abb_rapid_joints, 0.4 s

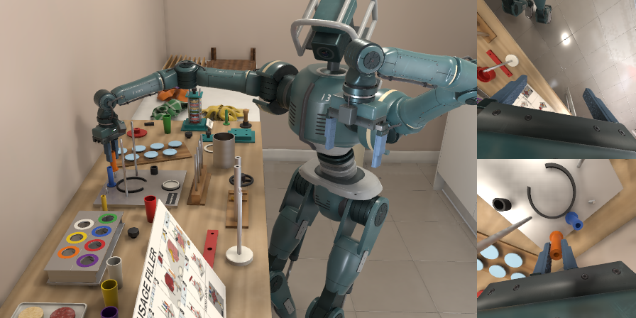R joints 99 60 -113 53 -77 81 -114, 511 -551 98, -1 0 -100, 96 27 -1, 19. L joints -21 129 44 92 -52 103 -152, 400 338 389, 0 0 -100, 0 100 0, 110. Torso joints 407. Base. Camera 1225 862 826, -61 -66 -43, -73 68 1
T_ROB_R: MoveAbsJ [98.9,59.6,-113.1,53.0,-77.2,81.0,-114.3], vmax, fine, tool0;
T_ROB_R: g_MoveTo 19.1;
T_ROB_L: MoveAbsJ [-21.1,129.1,43.6,92.0,-52.3,102.7,-151.8], vmax, fine, tool0;
T_ROB_L: g_MoveTo 110.0;
Set_torso [406.8];
Set_base [0.0,0.0,0.0];

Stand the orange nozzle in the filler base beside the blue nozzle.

T_ROB_R: MoveAbsJ [98.3,60.5,-113.1,54.4,-77.5,79.6,-113.8], vmax, fine, tool0;
T_ROB_R: g_MoveTo 0.0;
Set_base [0.0,-0.1,0.0];
